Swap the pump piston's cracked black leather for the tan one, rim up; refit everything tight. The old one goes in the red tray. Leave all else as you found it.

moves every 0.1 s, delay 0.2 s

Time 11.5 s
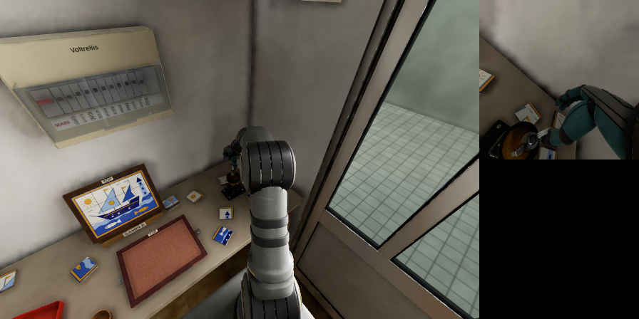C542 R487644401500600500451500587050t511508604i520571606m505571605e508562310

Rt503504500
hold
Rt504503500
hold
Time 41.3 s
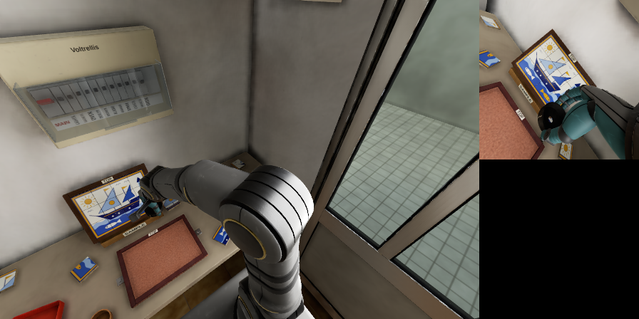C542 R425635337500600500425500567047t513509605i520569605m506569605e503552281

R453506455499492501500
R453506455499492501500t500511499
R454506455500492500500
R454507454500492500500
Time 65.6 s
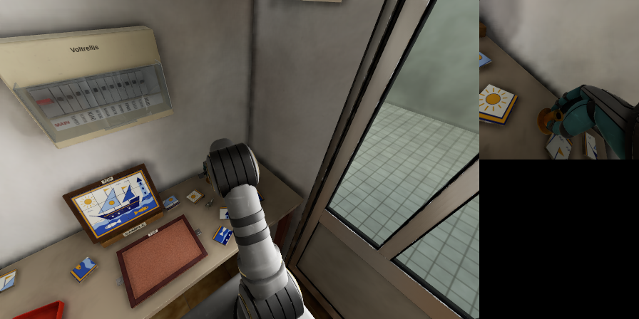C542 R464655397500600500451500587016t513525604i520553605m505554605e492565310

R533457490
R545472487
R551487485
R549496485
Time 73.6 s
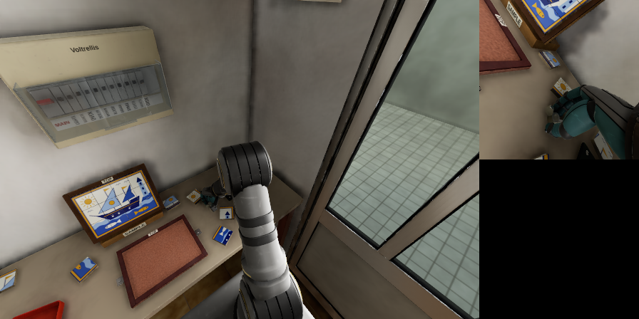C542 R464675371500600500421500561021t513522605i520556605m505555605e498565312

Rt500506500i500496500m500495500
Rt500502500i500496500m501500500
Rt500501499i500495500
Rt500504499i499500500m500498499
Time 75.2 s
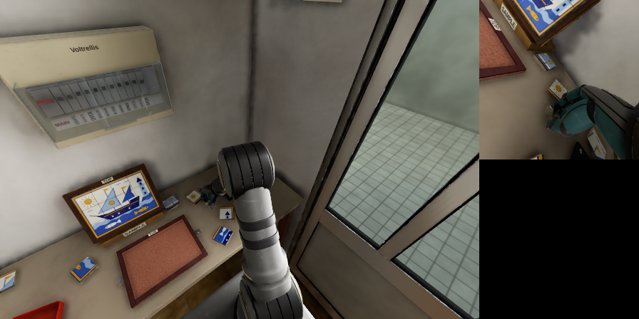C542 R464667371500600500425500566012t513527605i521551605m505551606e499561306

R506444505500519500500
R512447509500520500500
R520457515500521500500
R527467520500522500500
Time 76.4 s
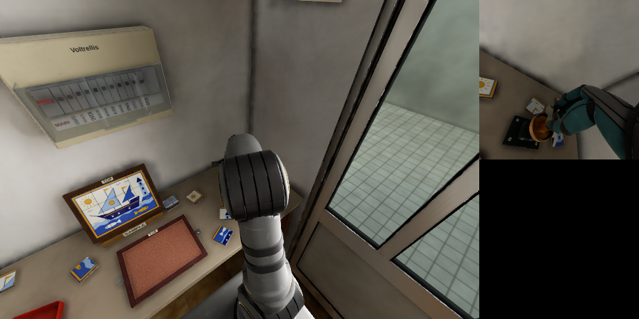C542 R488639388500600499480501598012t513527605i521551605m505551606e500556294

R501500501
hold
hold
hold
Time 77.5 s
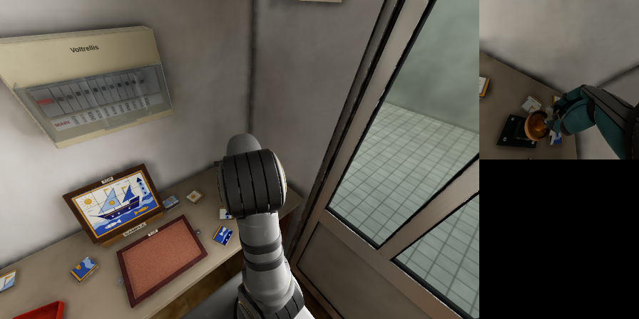C542 R489641389500600500482500598012t513527605i521551605m505551606e500556295

R500506500
R500505500500501500500
R500504500499506500500
R500502500499511500500i498495498e483503498
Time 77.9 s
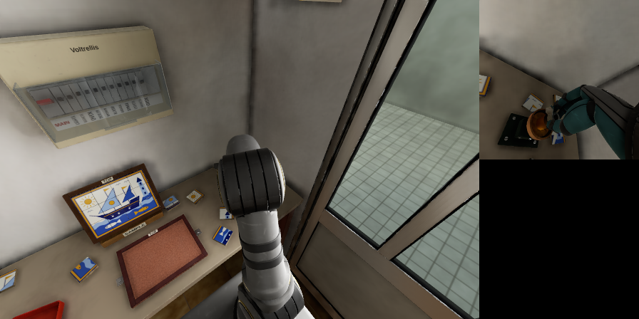C542 R489643389500600500482500598012t513527605i521551605m505551606e500556296

R500502500499517500500
R500501500500520500500
R501501500500522500500
R501501500500523500500
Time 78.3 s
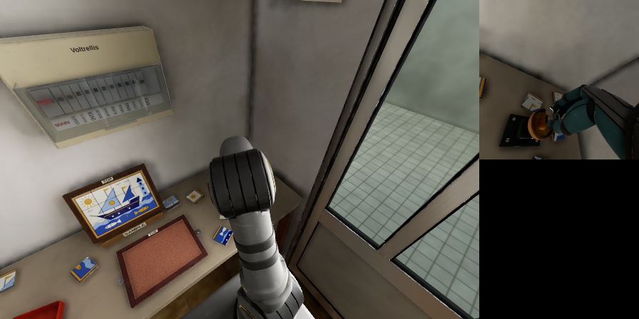C542 R489644389500600499493501600011t512527605i520550605m505552606e495557296

R501501500500523499500
R501501500500523499500
R501501500500521499500
R501501500500518500500t502506498i500497499m500494498
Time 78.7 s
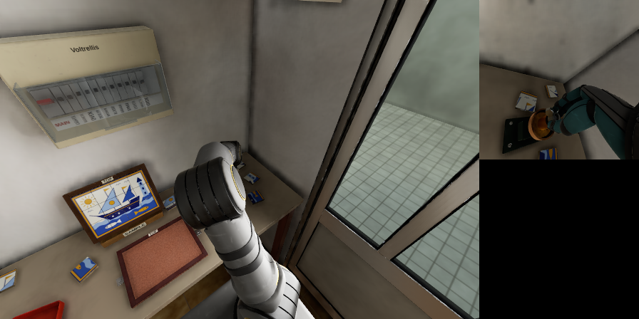C542 R489644389500600500523500597011t511527605i519550605m505552606e480562293

R501501499500512500500t501502500i500499500m500498500
Rt500499500i500501500m500501500
Rt500499500i500502500m500501500
Rt500498500i499502500m500502500
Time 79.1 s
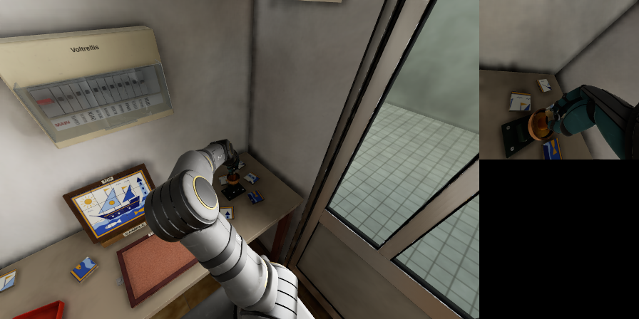C542 R489644389500600500540500592012t511527605i520550605m505553606e474566292

Rt500497500i499502500m500502500
Rt500494500i500505500m500505499
Rt501490500i500512500m500510499
Rt501486499i500519499m500514499
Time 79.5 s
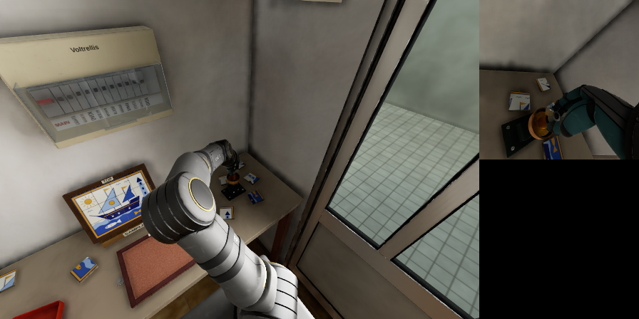C542 R489644389500600500542500591018t511524605i519554605m505555606e473566292

Rt501487500i500514500m500512500
R500499501i500506500
Rt501496500
hold
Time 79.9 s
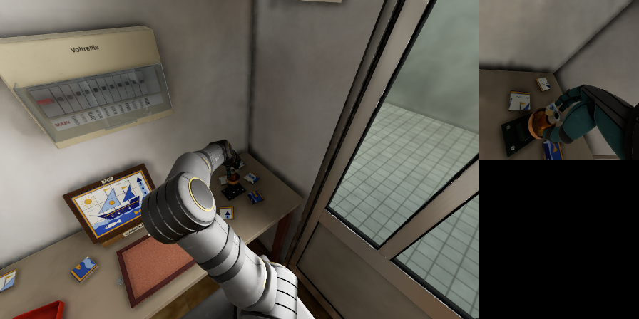C542 R489644389500600500542500591047t512510605i520571605m505569605e473566292

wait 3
R500499507500496500500
R499498514500492500500
R495498518500489500500
R490498518500489500500
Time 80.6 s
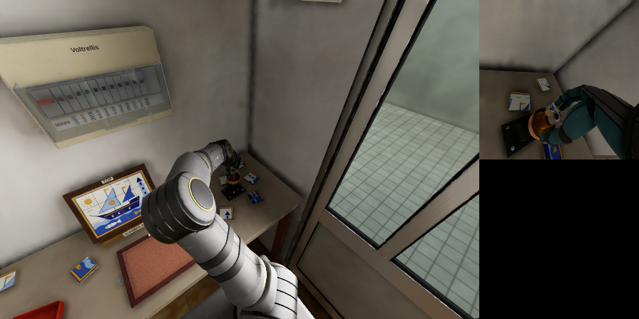C542 R489644390500600500541500591050t513508605i520570605m505571606e473566293

R489499521500489500500
R494500526500488500500
R506501527500488501500
R517500523500488501500t501503500
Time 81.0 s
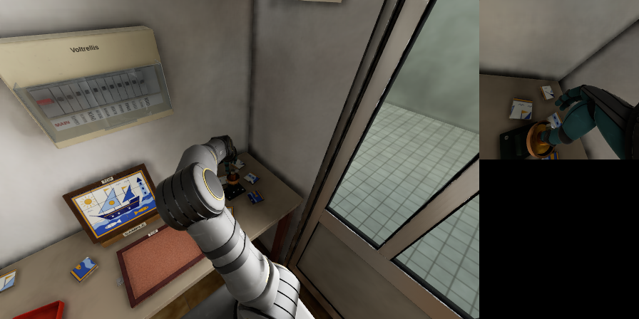C542 R486643397501600500527500596052t512506605i520570605m505571606e478566300

R525499511501489501500t501505500
R528499498501489500500t499506500
R523500484500489500500
R515500474500488500500t496504500
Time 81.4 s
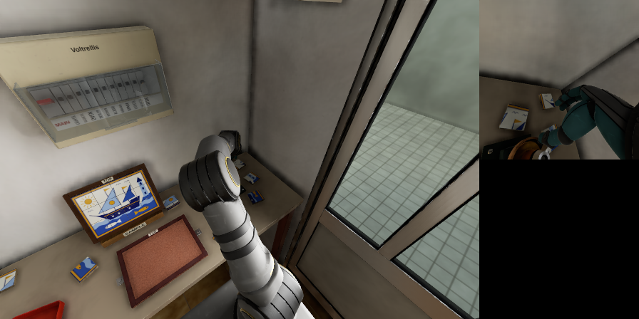C542 R491643403500600500513500599052t516506605i520570605m505571606e487564305

R501501469500488500500t495501499
R489502470500488500500t495499499
R476502478499488500500t497497499
R468501489499488500500t499495500
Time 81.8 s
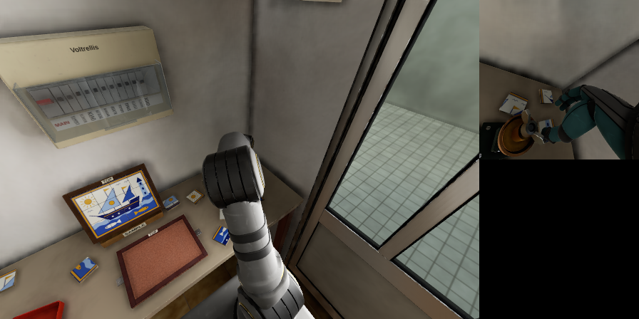C542 R496643397500600500501500600045t514513605i520570605m505571606e494559301

R466500503500488500500t501495500
R470500515500489500500t503496501
R481500525500489500500t505497501
R492501530500489501500t506500501
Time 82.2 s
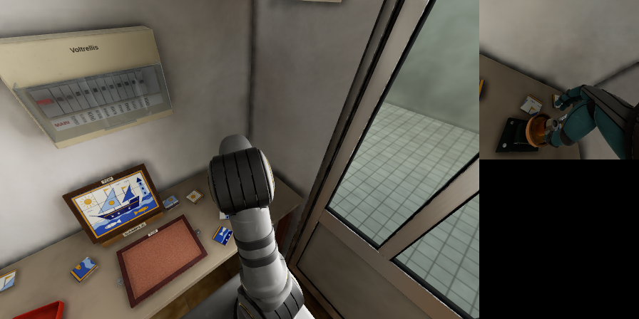C542 R486643392500600500486500599049t508509604i520570605m505571606e496558298

R507500528500489501500t506503501
R518500522500489501500t504506500
R526500510501489500500t501507500
R528500498501488500500t498507500
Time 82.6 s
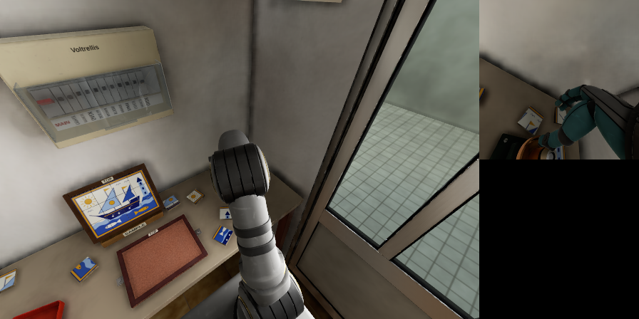C542 R483644401500600499471501596056t515502605i520570605m505571606e498562308

R524500484500488500500t496506500
R517501474500488500500t494503500
R504502469500488500500t493500500
R491502468500488500500t494497500
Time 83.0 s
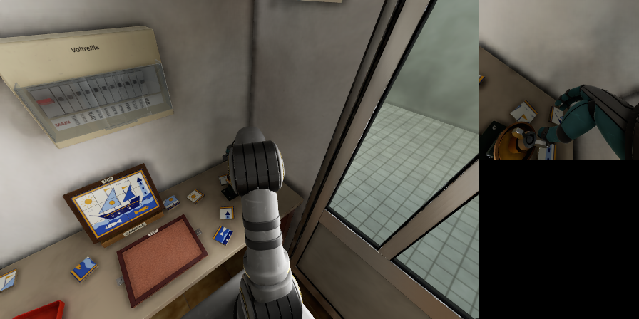C542 R491643400500600500458500591046t517512605i520570605m505571606e505560307

R478501476500488500500t497496500
R470501486499489500500t499495500
R468501500499489500500t502495500
R470500512500489500500t504496500
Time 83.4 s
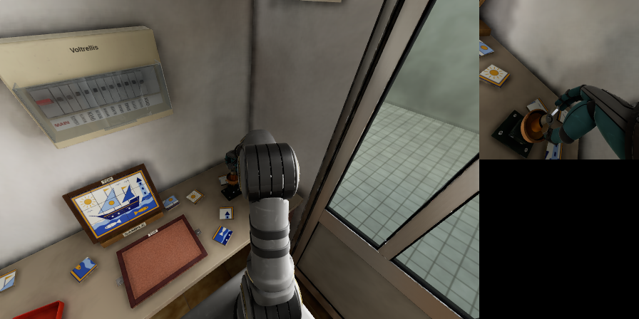C542 R487644391500600500445500584047t508511604i520570605m505571606e506558302

R479500522500489500500t506499500
R491500528500489500500t506503501
R507500527500489500500t504505501
R518500522500488500500t502507500
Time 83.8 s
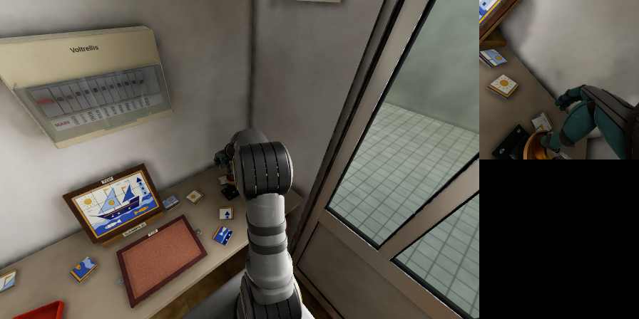C542 R478644395500600500434500576056t512502604i520570605m505571606e504562309

R526500510501488500500t499507500
R529500499500488500500t496506500e511503505
R526501484500489500500t494503500e510496495
R519502474500489500500t494500500e508492489
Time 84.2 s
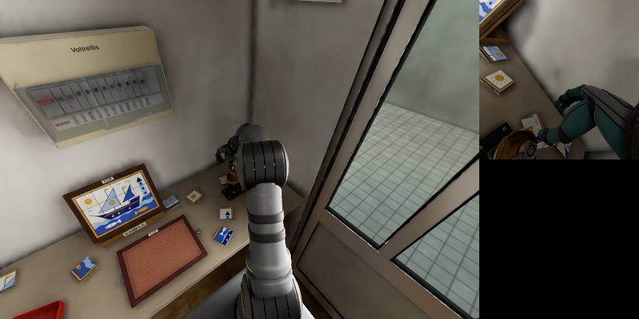C542 R483644401500600500424500565048t518510604i520570605m505571606e508565314

R506502468500488500500t495497500
R493501468500488501500t497495500
R479500474500488501500t500494500
R471500484500489500500t502495500
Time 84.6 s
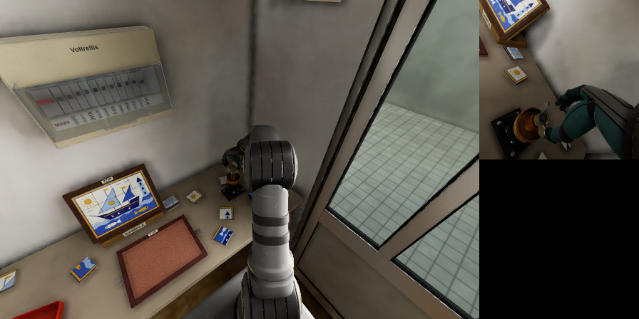C542 R489644394501600500417500556045t511513604i520570605m505571606e509563311

R468501498499489500500t504497500
R470500510499489500500t505499500
R480500521500489500500t506502500
R491500527500488500500t504505500
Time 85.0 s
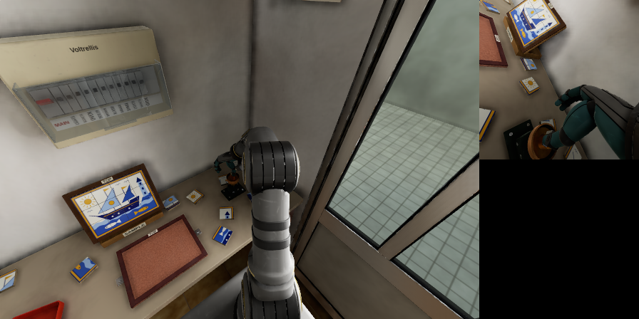C542 R479644388500600500409500542054t509504604i520570605m505571606e507562311

R506500527500488500500t502507500
R518501522500488500500t498507500
R527500511501489500500t496505500
R531501499500489500500t495503500
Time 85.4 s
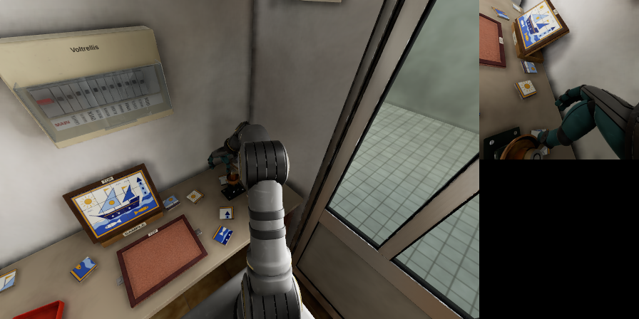C542 R477644396500600499404500528051t518507604i520570605m505571606e508569320

R528502485500489500500t494500500
R522502475500488500500
R509501472500488501500t497496501
R498500474500489501500t499495501
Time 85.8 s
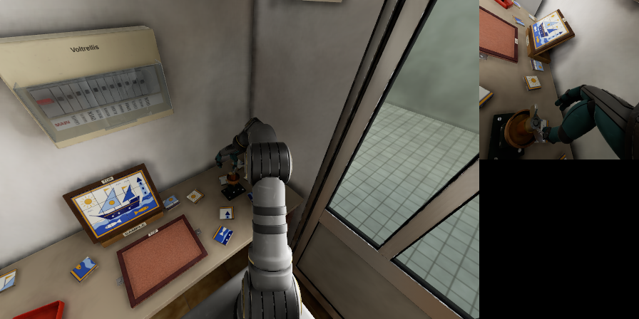C542 R486644394501600500401501515045t512513604i520570605m505571606e511569319

R491500482500489500500t501495501
R492500488499489500500t504496500
R499500498t506498500
R507500504t508501500
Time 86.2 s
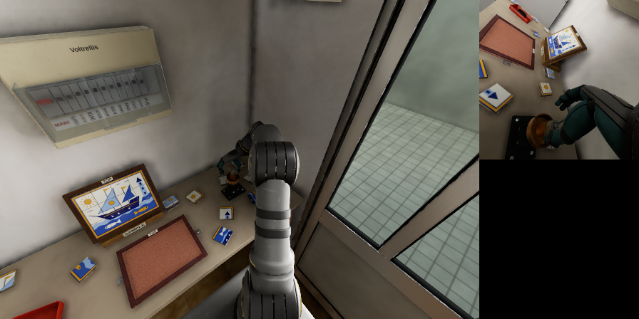C542 R486644387500600500400500503050t507508604i520570605m505571606e512567317

R512500508500500500500t509502501
R512500507t507503500
R507500505t501502500
Rt498501500
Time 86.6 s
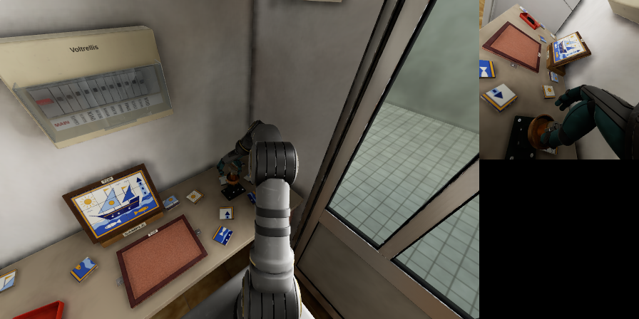C542 R488644388500600500400500496052t514506605i520570605m505571606e513569319

R500500501
hold
hold
Rt500505500i500494500m500494500
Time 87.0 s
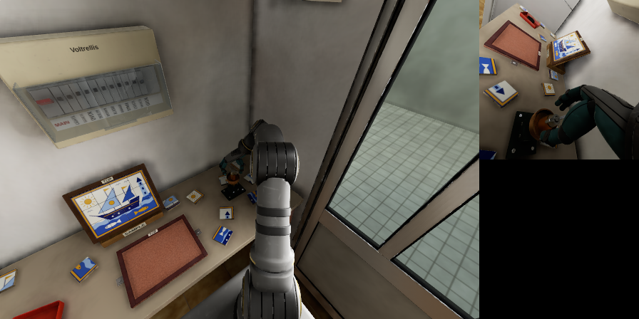C542 R489645388500600500400500496050t513508605i520570605m505571606e513569320

Rt500511500i500489500m500489500
Rt500511500i500489500m500489500
Rt500502500i500499500m500498500
Rt500507499i500497500m500497499
Rt500503500
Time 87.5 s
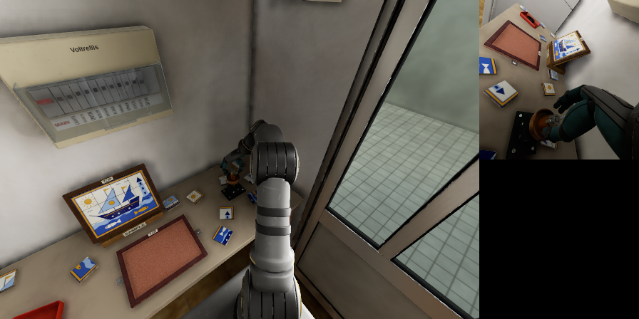C542 R489645388500600500400500497033t513516605i520561605m505562606e513570320

Rt500502499i500498499
Rt500505499i500496499m500495499
R500500500500503500500t500501500i500499500m501500500
R500500500500508500500t500505499i500498500m500499500
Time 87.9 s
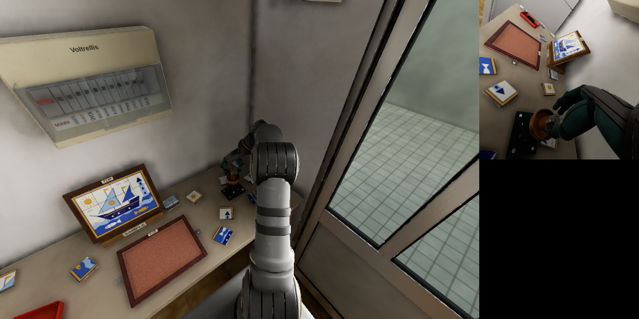C542 R489645388500600500400500497027t513520604i520559605m505559605e513570320

R500499500500514500500t500498501i500501501m500501501
R499499500500519500500
R499499500500522500500
R499500500500523500500
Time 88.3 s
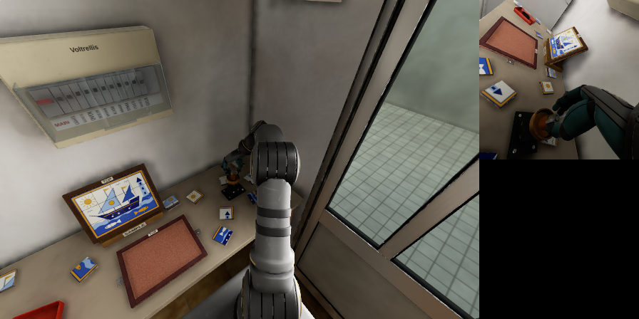C542 R489645388500600500400500507024t512521604i520558605m505558605e513567317

R500500500500523500500
R500500501500523500500
R500500501500523500500t503501500
R499500501500523500500t504501500
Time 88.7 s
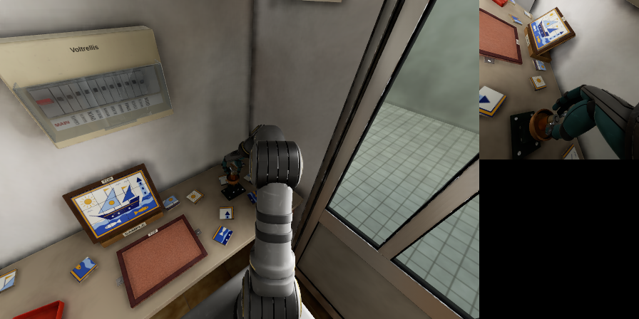C542 R489645388500600500405500531027t510519605i520558606m506559606e512564313

R499500501500523500500
R500500501500523500500t505501500m499499499
R500500501500523500500t505502500
R500500501500523500500t506502499
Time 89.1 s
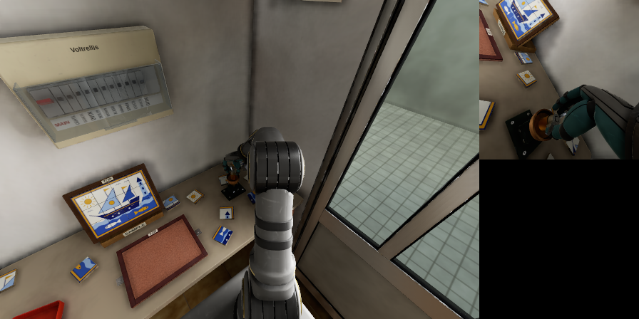C542 R489644389500600500419500559028t510519605i520558606m506559606e510560307

R500500501500523500500m499498499
R500500501500523500500t507503499
R500500501500524499500
R500500501500524499500t509504500m498497500
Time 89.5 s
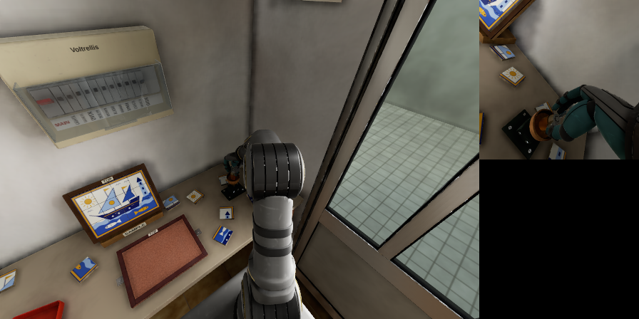C542 R489645389500600500435500576028t510518604i520558606m506560605e509558303

R500500501500524500500t506504500i500499499m499498499
R501500501500524500500t505507499i500497499m499496499
R501500502500524500500t506509499i500496499m498495499
R501500502500525500500
